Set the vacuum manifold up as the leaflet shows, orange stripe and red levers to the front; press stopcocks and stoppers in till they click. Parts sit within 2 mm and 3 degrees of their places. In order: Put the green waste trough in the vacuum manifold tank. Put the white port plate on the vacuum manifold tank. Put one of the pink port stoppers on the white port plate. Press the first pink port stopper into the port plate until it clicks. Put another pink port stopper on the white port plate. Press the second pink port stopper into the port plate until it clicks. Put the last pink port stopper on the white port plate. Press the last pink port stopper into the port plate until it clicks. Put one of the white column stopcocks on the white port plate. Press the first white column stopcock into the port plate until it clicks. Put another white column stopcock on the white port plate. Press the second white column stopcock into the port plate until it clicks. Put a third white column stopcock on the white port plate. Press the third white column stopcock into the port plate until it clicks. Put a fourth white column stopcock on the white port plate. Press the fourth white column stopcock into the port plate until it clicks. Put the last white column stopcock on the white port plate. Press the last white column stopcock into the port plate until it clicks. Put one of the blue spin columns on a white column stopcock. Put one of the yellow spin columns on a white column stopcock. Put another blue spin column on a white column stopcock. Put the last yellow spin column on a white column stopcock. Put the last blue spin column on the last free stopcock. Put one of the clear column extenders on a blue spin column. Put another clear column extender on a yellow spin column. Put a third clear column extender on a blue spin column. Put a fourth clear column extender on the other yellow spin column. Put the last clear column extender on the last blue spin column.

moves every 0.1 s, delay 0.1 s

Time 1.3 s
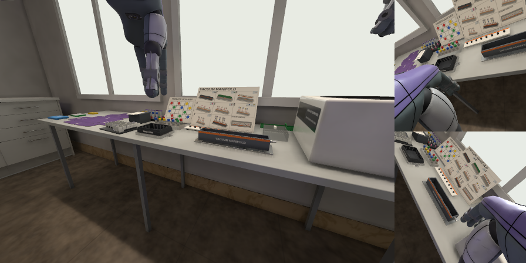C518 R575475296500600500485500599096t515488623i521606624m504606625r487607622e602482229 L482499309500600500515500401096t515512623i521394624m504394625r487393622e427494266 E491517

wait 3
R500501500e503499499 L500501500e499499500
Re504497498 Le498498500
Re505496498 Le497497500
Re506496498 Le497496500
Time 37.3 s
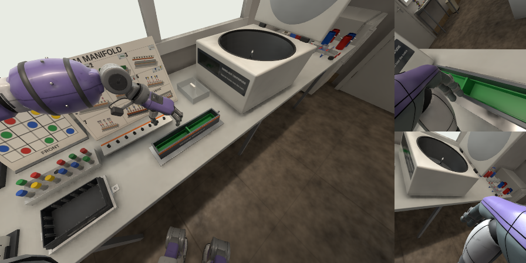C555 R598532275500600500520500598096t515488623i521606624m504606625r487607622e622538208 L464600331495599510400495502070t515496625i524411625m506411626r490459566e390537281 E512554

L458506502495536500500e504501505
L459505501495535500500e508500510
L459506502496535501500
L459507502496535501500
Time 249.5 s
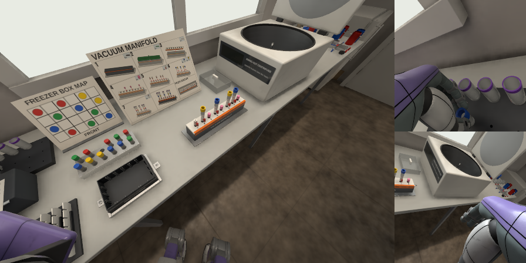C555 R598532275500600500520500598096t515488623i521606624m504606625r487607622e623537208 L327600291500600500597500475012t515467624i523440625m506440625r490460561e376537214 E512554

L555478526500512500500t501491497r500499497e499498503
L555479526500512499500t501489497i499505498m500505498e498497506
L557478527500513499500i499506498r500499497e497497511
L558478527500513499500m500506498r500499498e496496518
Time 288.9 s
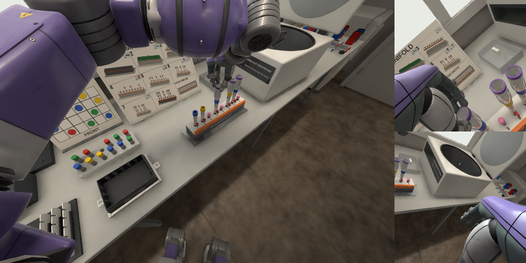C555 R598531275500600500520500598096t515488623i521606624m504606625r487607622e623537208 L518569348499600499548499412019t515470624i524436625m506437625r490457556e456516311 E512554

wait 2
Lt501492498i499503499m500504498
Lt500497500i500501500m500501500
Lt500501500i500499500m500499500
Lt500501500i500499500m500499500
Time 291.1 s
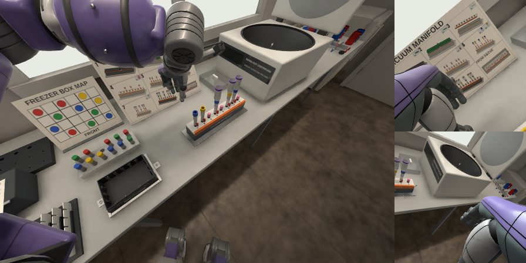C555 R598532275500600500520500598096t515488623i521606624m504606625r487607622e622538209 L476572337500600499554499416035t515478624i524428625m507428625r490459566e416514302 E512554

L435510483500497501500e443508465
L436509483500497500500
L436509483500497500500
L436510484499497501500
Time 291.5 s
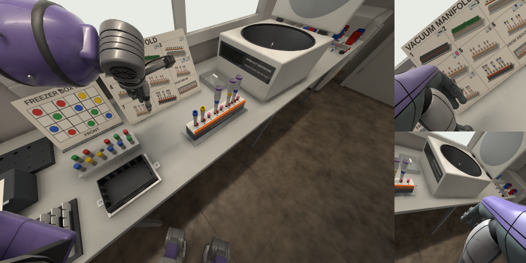C555 R598531275500600500520500598096t515488623i521606624m504606625r487607622e623537209 L449575330500600500557499418035t515478624i524428625m507428625r490459566e392518285 E512554

L436510484500497501500
L436510483500497500500
L437509483500497500500
L437509484500497501500
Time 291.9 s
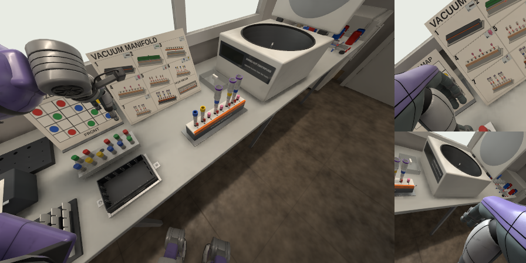C555 R598531275500600500520500598096t515488623i521606624m504606625r487607622e623537209 L423579323500600499560499420035t515478624i524428625m507428625r490459566e377526258 E512554

L435510483500497501500
L436510483500497500500e493515436
L435509483500496500500
L436509484500497500500
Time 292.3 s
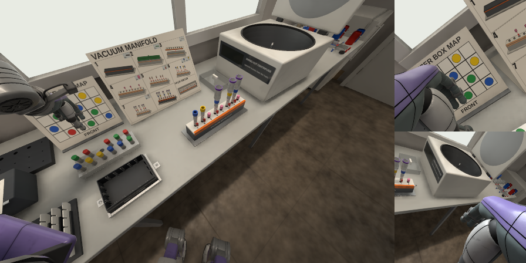C555 R598531275500600500520500598096t515488623i521606624m504606625r487607622e623537209 L396583316500600499564499423035t515478624i524428625m507428625r490459566e373532231 E512554

L437509484500497500500e504506455
L436509483500497501500e506506463
L438509484501497501500e506504471
L436509484501497500500e506503476
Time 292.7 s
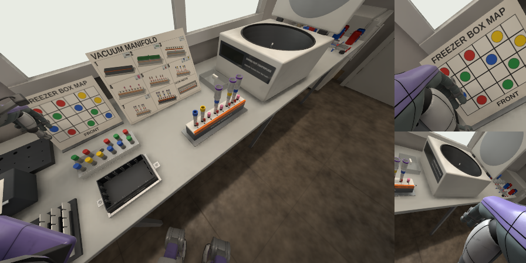C555 R598531275500600500520500598096t515488623i521606624m504606625r487607622e623537209 L369587309500600499567499426035t515478624i524428625m507428625r490459566e375534215 E512554

L436510483500497500500e504501484
L436510483500497501500e503502490
L436510483500497501500e501500496
L436508484501497500500e499499503
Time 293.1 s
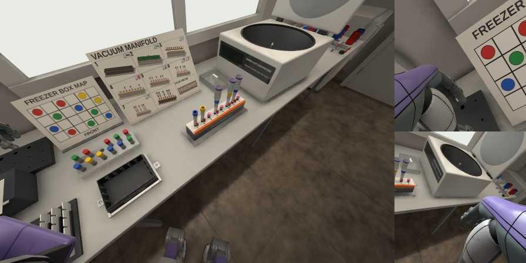C555 R598531275500600500520500598096t515488623i521606624m504606625r487607622e623537209 L342591301500600499570499428035t515478624i524428625m507428625r490459566e376534211 E512554

L436509484500497500500e498500508
L438509484500497501500e496504515
L441509485500497501500e496504519
L454506488e497504518
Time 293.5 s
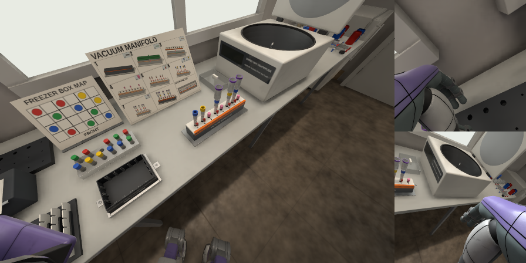C555 R598531275500600500520500598096t515488623i521606624m504606625r487607622e623537208 L316595294501600499573499431035t515478624i524428625m507428625r490459566e375535216 E512554

L468504492500499501500
L480503496500499501500
L488502498
L494501499
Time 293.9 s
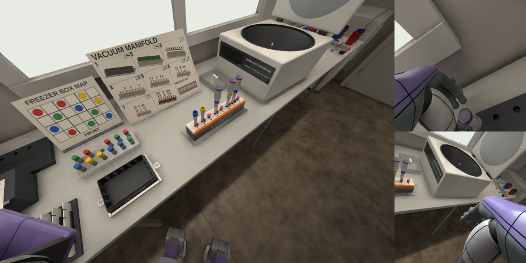C555 R598532275500600500520500598096t515488623i521606624m504606625r487607622e623538209 L306597292500600500574500432035t515478624i524428625m507428625r490459566e374536222 E512554

hold
hold
hold
L500504501
L499509502
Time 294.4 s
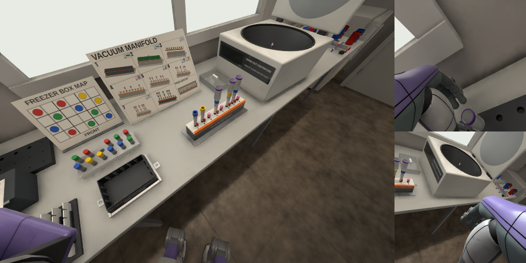C555 R598532275500600500520500598096t515488623i521606624m504606625r487607622e623537209 L306597292500600500574500432035t515478624i524428625m507428625r490459566e374537222 E512554

L499511502
L500509501
L500506500
hold
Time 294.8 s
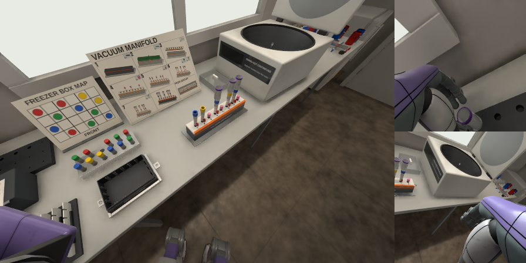C555 R598532275500600500520500598096t515488623i521606624m504606625r487607622e623537209 L305601292500600500574500432035t515478624i524428625m507428625r490459566e374537224 E512554

hold
hold
Lt500495500i500504500m500505500
hold
Lt500495500m500505500
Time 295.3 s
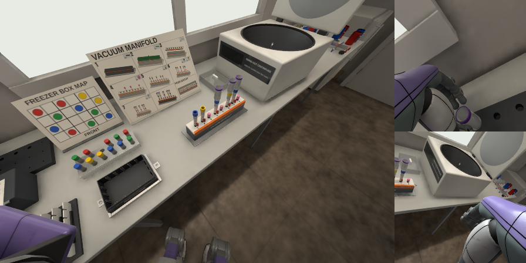C555 R598532275500600500520500598096t515488623i521606624m504606625r487607622e623537209 L305601292500600500574500432029t515475624i524431625m507431625r490459566e374537224 E512554

Lt500496500i500504500m500505500
Lt500496500i500504500m500505500
Lt500496500i500504500m500505500
Lt500501500i500504500m499500500
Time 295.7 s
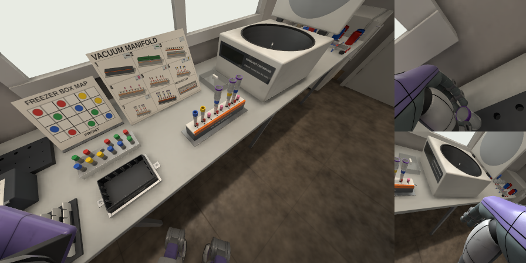C555 R598532275500600500520500598096t515488623i521606624m504606625r487607622e623537209 L305601292500600500574500432021t515472625i524435625m507436626r490459566e374537224 E512554

Lt500501500i500504500m500499500
Lt500496499i499500500m500502499
Lt501489497i499501499m500505498r500500498
Lt501491498i499500499m500504499r500500497
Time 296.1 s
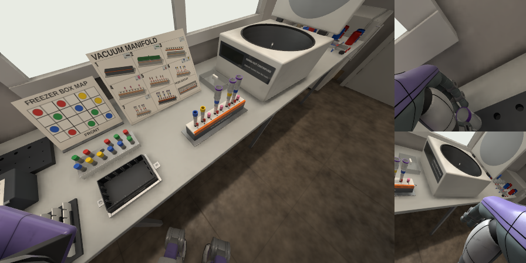C555 R598532275500600500520500598096t515488623i521606624m504606625r487607622e623537209 L305601292500600500574500432020t515471624i524436625m506436625r490459566e374537224 E512554

Lt501494499i500502499
L502494501t500494499i500503499m500504499r500500497
L506484502t500493498i500504499m500505498r500500497
L519479504500501500500t500492498
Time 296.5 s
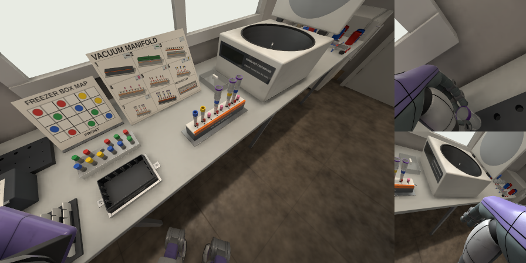C555 R598532275500600500520500598096t515488623i521606624m504606625r487607622e623537209 L306598292500600500574500432020t515471624i524436625m506437625r490459562e374536222 E512554

L540481508500502500500r500500497e503495476
L555485512500503500500t501491498
L562488514500504499500t501490497i499504499m499505498r500499497
L564491514500504499500t501489497i499505499m499506498e504497484
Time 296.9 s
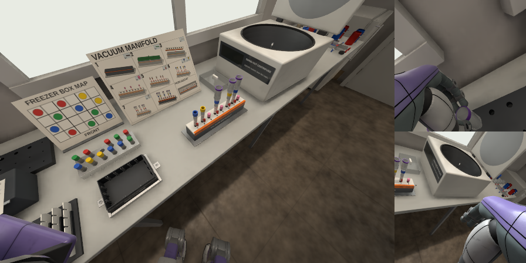C555 R598532275500600500520500598096t515488623i521606624m504606625r487607622e622537209 L326591297499600500571500430019t515470624i524436625m506437625r490459559e376534212 E512554

L566491514500504499500r500499498e503499489
L565491514500504499500m500506498r500499498e502501494
L567490515500504499500e499498501
L564491515500504499500e498498508
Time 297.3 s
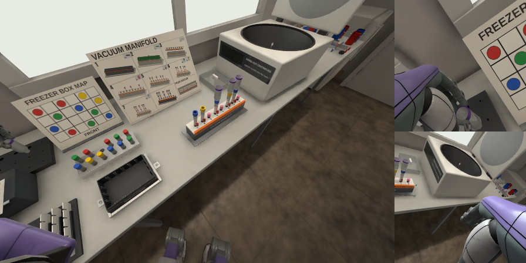C555 R598531275500600500520500598096t515488623i521606624m504606625r487607622e623537208 L354587303499600500567501426019t515470624i524436625m506437625r490458556e377533209 E512554

L564492514499504499500e496499513
L565491514499504499500e495500521
L566491515500504499500e494499528
L565490515500504499500e493496534
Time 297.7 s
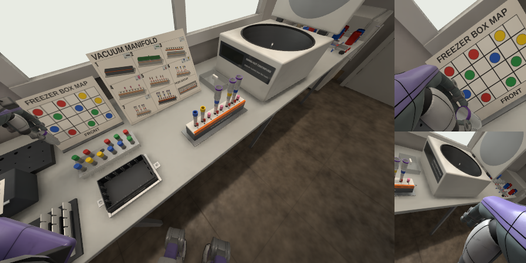C555 R598532275500600500520500598096t515488623i521606624m504606625r487607622e623538209 L381583309500600500563500422019t515470624i524436625m506437625r490458556e375533217 E512554

L563491514500504499500e494495540
L565491514500504499500e496492550
L565491514499504500500e499491558
L564491514499504500500
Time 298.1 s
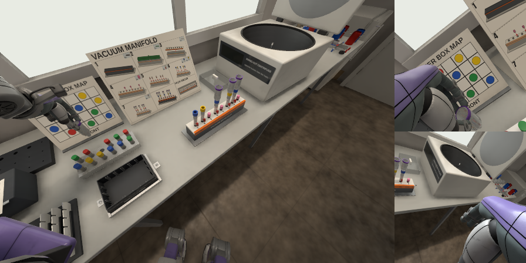C555 R598531275500600500520500598096t515488623i521606624m504606625r487607622e623537209 L408579315500600500558500419019t515470624i524436625m506437625r490458556e373530237 E512554

L565490515500505500500
L565490515500504499500
L566490515500504499500
L564491514500504500500
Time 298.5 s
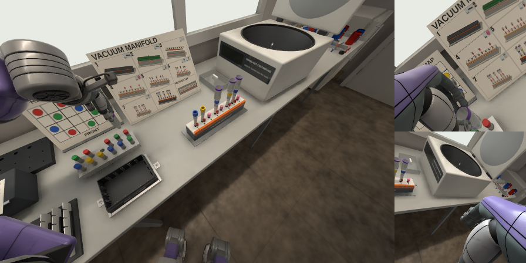C555 R598532275500600500520500598096t515488623i521606624m504606625r487607622e623537209 L435575321500600500554500416019t515470624i524436625m506437625r490458556e380524267 E512554

Re500500500 L565491514500504500500t500490498r499499500e544483565
L564490514500504499500e549482557
L564489514500504499500e553485550
L564490514500505500500e556489544
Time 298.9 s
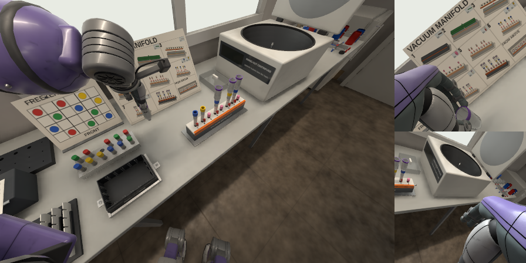C555 R598531275500600500520500598096t515488623i521606624m504606625r487607622e623537208 L462571327500600500549500413019t515470624i524436625m506437625r489457556e400517292 E512554

L565491515500505500500e560491538
L564491514500504499500e559491530
L563491513500504499500e560492524
L556491512500504499500e553485515
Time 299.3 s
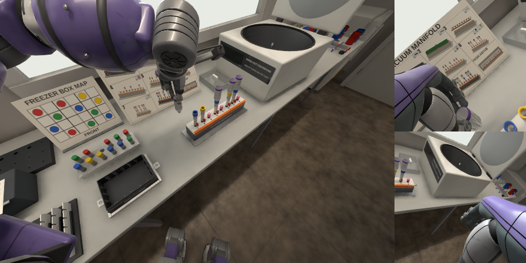C555 R598532275500600500520500598096t515488623i521606624m504606625r487607622e623538209 L489567334500600499544499410019t515470624i524436625m506437625r489457556e425514306 E512554

L542494509e541485508
L529496506501502500500e528490504
L518496504
L509499502
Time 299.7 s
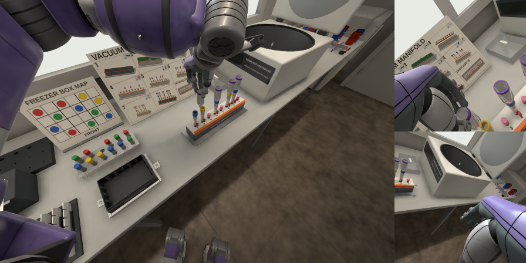C555 R598531275500600500520500598096t515488623i521606624m504606625r487607622e623537208 L503565336500600500541500409019t515470624i524436625m506437625r489457556e439509309 E512554

hold
L501500500
hold
hold
L499506500499500499500
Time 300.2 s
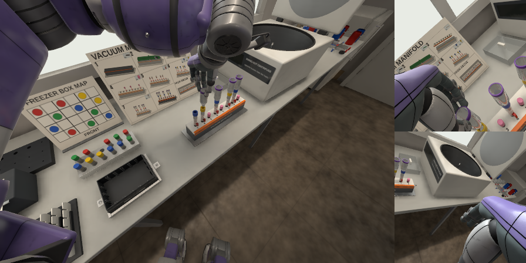C555 R598531275500600500520500598096t515488623i521606624m504606625r487607622e623537208 L504565337500600500541500409019t515470624i524436625m506437625r489457556e440509309 E512554

L498512500
L498514500
L499512500
L500507500
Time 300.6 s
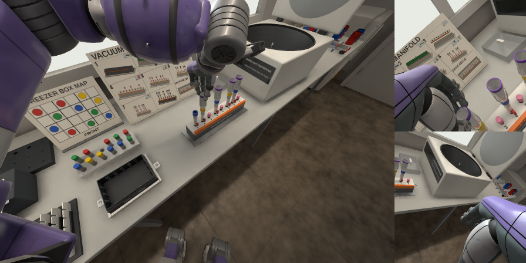C555 R598531275500600500520500598096t515488623i521606624m504606625r487607622e623537208 L504570337501600499541499409019t515470624i524436625m506437625r489457556e439512309 E512554

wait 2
Lt500492498i499503499m500505498
Lt500497500i500501500m500502500
Lt500501500i500499500m500499500
Lt500501500m500498500
Lt500502500i500498500m500498500
Lt500502500i500497500m500497500
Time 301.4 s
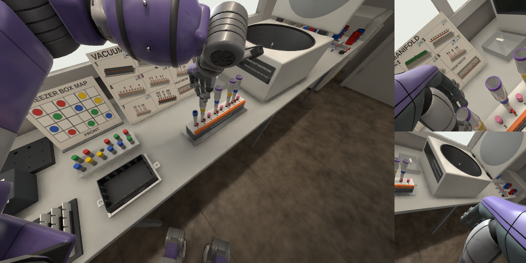C555 R598531275500600500520500598096t515488623i521606624m504606625r487607622e623537209 L504570337501600499541499409022t515472625i524435625m506436625r489457556e439512309 E512554

Lt500506500i500494500m500494500r500501502
Li500494500m500494500r500501505
Li500496500m500495500
Lr501501505
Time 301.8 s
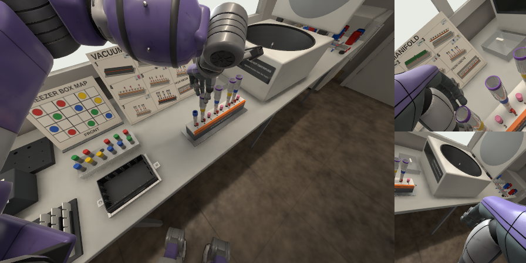C555 R598531275500600500520500598096t515488623i521606624m504606625r487607622e623537208 L504570337501600499541499409033t514477625i524429625m506430625r489458559e439512309 E512554

Lr501501505
hold
L499499500r500501503
L492493498500499500500r500501502
